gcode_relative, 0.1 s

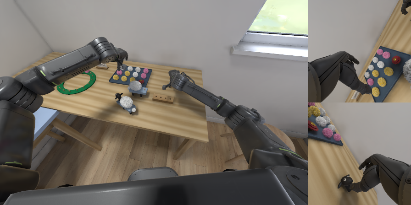R 657 -164 66, 42 -16 -89, 91 11 41, 30, tips 12 10 105, 13 68 106, 5 36 62, -8 34 56, -18 33 50. L 671 130 190, 37 20 -91, -85 47 -24, 49, tips 12 3 105, 12 -81 106, 5 -36 62, -8 -34 56, -18 -33 50. Base. Camera 129 -6 518, 61 -5 -79, -8 -100 0

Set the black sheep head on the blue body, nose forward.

T1 G91 G1 X0.8 Y-0.2 Z-0.1 A-0.1 B0.0 C0.3 S29.5
T2 G91 G1 X0.0 Y0.0 Z0.0 A0.0 B0.0 C0.0 S49.1
